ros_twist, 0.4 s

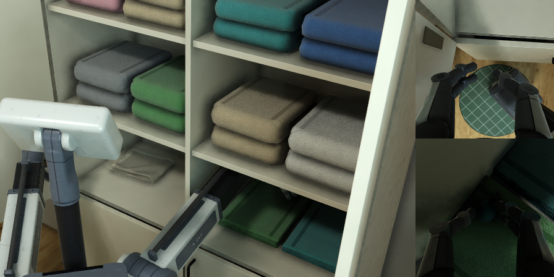R 448 -719 920, -2 -49 -87, -100 6 -1, 32, tips 0 -23 145, 12 25 147, -12 26 146. L 576 51 946, 26 -26 -93, -71 -71 0, 26, tips 0 22 145, 12 -21 147, -12 -21 147. Camera -979 -85 2026, 84 -20 -51, -21 -98 2

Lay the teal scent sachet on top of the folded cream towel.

right_twist: {linear: {x: -0.053, y: 0.017, z: 0.055}, angular: {x: -0.48, y: 0.07, z: -0.25}}
right_gripper: {position: 0.016}
right_thumb: {thumb_x: 0.000, thumb_y: -0.002, thumb_z: 0.002}
right_index: {index_x: 0.000, index_y: 0.003, index_z: 0.002}
right_middle: {middle_x: 0.000, middle_y: -0.007, middle_z: -0.001}
left_twist: {linear: {x: 0.000, y: 0.000, z: 0.000}, angular: {x: 0.00, y: 0.00, z: 0.00}}
left_gripper: {position: 0.026}
left_thumb: {thumb_x: 0.000, thumb_y: 0.000, thumb_z: 0.000}
left_index: {index_x: 0.000, index_y: 0.000, index_z: 0.000}
left_middle: {middle_x: 0.000, middle_y: 0.000, middle_z: 0.000}
